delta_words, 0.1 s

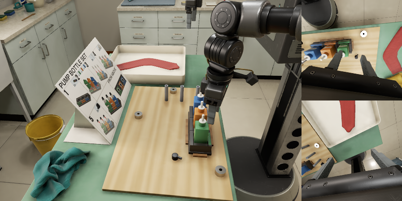R 191 394 1205, 0 100 0, 34 0 94, 110. L 173 465 560, 0 100 0, -43 0 -90, 54. Camera 668, -2 59 81, 100 4 0

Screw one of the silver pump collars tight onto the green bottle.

R left 1 near 1 tipaway 0 L right 17 down 43 near 47 ccw 6
